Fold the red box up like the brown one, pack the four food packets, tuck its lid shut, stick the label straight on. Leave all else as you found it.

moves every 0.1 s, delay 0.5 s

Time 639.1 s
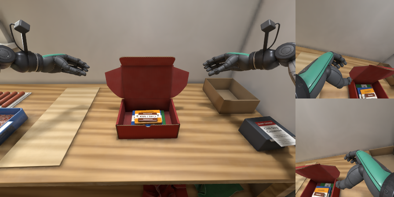C535 R559552378416553512515501599074t515504624i521592625m504593625r487593622l472592608e599569275 L435552374583553517521498402044t515483624i521424625m504423625r488423622l473421609e396570269 E499527

R489505505t500508500i500495500m499500500 L511505506500501501500
R489505505t500501500i500498500m500498500l500500499 L511505506
R490505505t500505500i500497500r500499500l500499500 L510504505
R494503504t500498500i500501500 L506503503
hold
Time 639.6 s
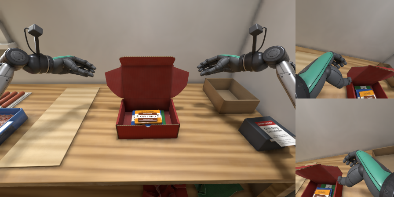C535 R553555381416553512514501599049t515515624i521579625m504578625r487579622l472583610e596570276 L441554377583553517520498402044t515483624i521424625m504423625r488423622l473421609e399570271 E499527

Ri500501500
hold
hold
hold
R500500499
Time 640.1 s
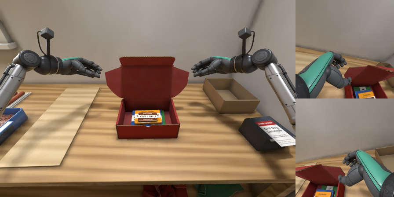C535 R549557383416553512515501599042t515519624i521576625m504577625r487577622l472580609e594571278 L445556380583553516520498402044t515483624i521424625m504423625r488423622l473421609e401571273 E499527

hold
hold
R500499499
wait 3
R492505502500499500500t500505500i500495500m500495500r500495500l500497500 L508505502500501500500t500494500i500505500m500504500r500505500l500505500
R484510505500498500500 L516510505500502499500
R479513507499497500500i500495500m500495500r500495500l500497500 L522513507499503499500i500505500m500504500r500505500l500505500
R479513507499497500500t500504500i500495500m500495500r500495500l500496500 L521512507499503500500t500496500i500505500m500504500r500505500l500505500
R479513506499498500500t500504500i500495500m500495500r500495500 L521512507499503500500t500496500i500505500m500504500r500505500l500505500
R481512505499498500500t500504500i500495500m500495500r500495500l500496500 L519511506i500505500m500504500r500505500l500505500
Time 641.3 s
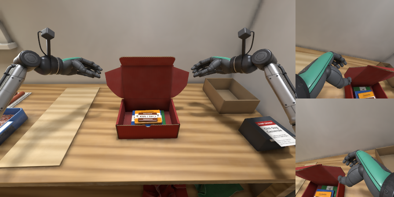C535 R549557383416553512515501599045t515517624i521577625m504577625r487577622l472579610e594571278 L445556380583553516520498402044t515483624i521424625m504423625r488423622l473421609e401571273 E499527

R488507503t500504500i500495500m500495500r500495500l500496500 L512507503500501500500t500496500i500506500m500504500r500505500l500505500
R495502501t500504500i500495500m500495500r500495500l500496500 L505503501t500496500i500506500m500504500r500505500l500505500
Rt500504500i500495500m500495500r500495500l500495500 Lt500496500i500506500m500504500r500505500l500505500
Rt500505500i500495500m500495500r500495500l500494500 Lt500496500i500506500m500504500r500505500l500505500
Rt500505500i500495500m500495500r500495500l500494500 Lt500496500i500506500m500504500r500505500l500505500
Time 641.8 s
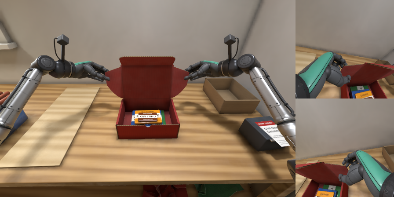C535 R538564386416553507510503599029t515524624i521568625m504568625r487569622l472573610e588573281 L455563383584553511515497401029t515475624i521432626m504430625r488431622l473430609e407572277 E499527

Rt500505500i500495500m500495500r500495500l501494500 Lt500496500i500506500m500504500r500505500l500505500
Rt500505500i500494500m500495500r500494500l501494500 Lt500496500i500506500m500504500r500505500l500505500
Rt500505500i500494500m500495500r500494500l500494500 Lt500496500i500506499m500504500r500505500l500505500
Rt500505500i500494500m500495500r500494500l500494500 Lt500495500m500504500r500505500l500505500
Rt500501500m500497500r500495500l500493499 Lt500495500i500502499m500504500r500505500l500505500
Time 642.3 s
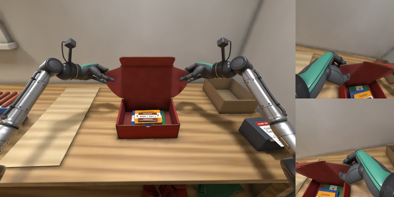C535 R536565386416553506509503600016t515530624i521561626m504561625r487561622l472566610e587573281 L457564384584553510514497401016t515469624i521441626m504436625r488439622l473437609e408573277 E499527

Rt500509497i499496498m500499499r500498499l500493499 Lt500495500m500504500r500501500
R500500500500501500500t502521491i499491495m500497497r501495498 L500499499500499500500t500500499m500504500l500501500
R500500498500507499500t504532484i499486492m500494495r501494497 L500500498500493500500i499500500m500505500
R500500496500514499500l501499500 L501500496499486501500t500497499i500501500m499500500r500501499l500501500
R500499494500518499500t503529486i497485493m500493497l502499500 L501499493499482501500t501485496i499507498m500502499r500502499
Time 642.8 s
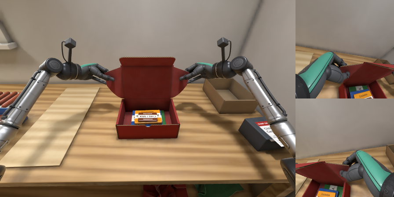C535 R536565386416553506509503600003t515535625i521553626m504553625r487554622l472557610e587573281 L457564384584553510514497401004t515464625i521448625m504442625r488445622l473445609e408573277 E499527

R500498494501519500500i494487494m501494498 L502499493500481500500t503473490i499513495m500504497r500504498l500502499
R499498495501519500500 L502499494500481500500t504467484i498517492m501508495r501505498l501503499
R499499495500519500500i493487493l501498499 L502499494500481500500r501506497l502503499
R498499493500518500500 L502499492500481501500m500508496e501507494
R498499490500519500500 L504498490500481500500
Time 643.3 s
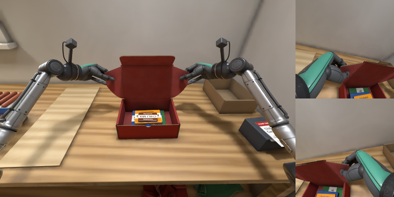C535 R536565386417554513518503598000t516538624i526549624m504552623r487552622l472551609e589574279 L457564384583554518523497403002t515463624i521447626m504447626r488446622l472446609e407574275 E499527

R496499488500519500500 L505498489500481500500t503468484
R496499488500519500500i493486492r501493497l502499499 L506499488500481500500i492516492
R494499488500519500500 L506498488500481500500
R493499489500519500500e486507503 L507498488500481500500
R492500489500519500500t504530486i499487494r502492496l504499499e484505506 L508499489500481500500i495517491l504502499
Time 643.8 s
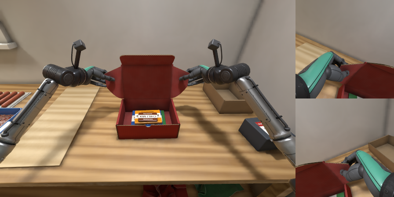C535 R536565384427555541550502586000t516537624i527548624m505551624r487553622l472551609e590581273 L458565381570555546556497417000t516461624i527450625m504447625r488445622l472448609e406580270 E499527

R492500490500519500500 L510499490500481501500
R491500490500519501500 L511498491499481500500
R490500492500518501500i502488494l503500500 L511498492499482500500e523498513
R492499495499512500500 L508499495500488500500
R496499498499505500500 L504499498
